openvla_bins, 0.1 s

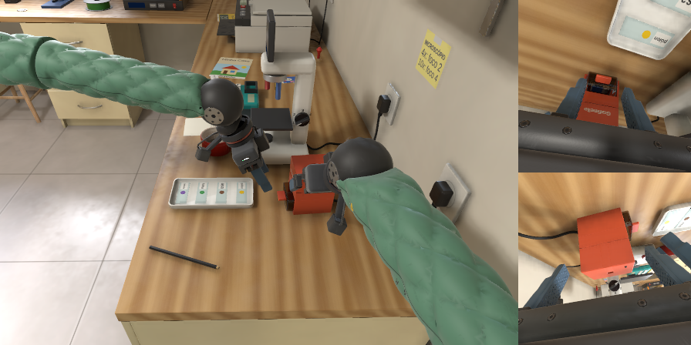R 129 24 700, -8 15 99, -99 5 -9, 110. L 12 10 767, 41 68 61, -10 -63 77, 51. Camera 583, 2 -77 -64

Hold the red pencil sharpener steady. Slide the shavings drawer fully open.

128 130 139 130 127 129 255 135 136 135 128 128 128 112
